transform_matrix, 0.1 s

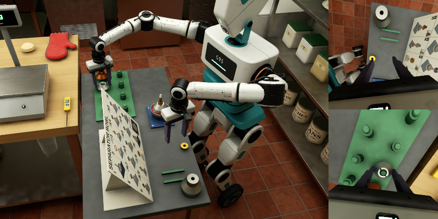R 573 -413 916, 0 0 -100, 100 -4 0, 67. L 482 161 1021, 0 0 -100, 100 -5 0, 68. Base. Camera 967 785 1953, -40 -59 -70, -85 53 4
right matrix: 0.035 0.999 -0.001 0.573 0.999 -0.035 -0.005 -0.413 -0.005 -0.001 -1.000 0.916; gripper: 0.067
left matrix: 0.055 0.998 0.003 0.482 0.998 -0.055 0.004 0.161 0.004 0.003 -1.000 1.021; gripper: 0.068
base: 0.000 0.000 0.000

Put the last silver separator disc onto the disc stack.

right matrix: 0.061 0.998 0.000 0.573 0.998 -0.061 -0.004 -0.411 -0.004 0.001 -1.000 0.935; gripper: 0.057
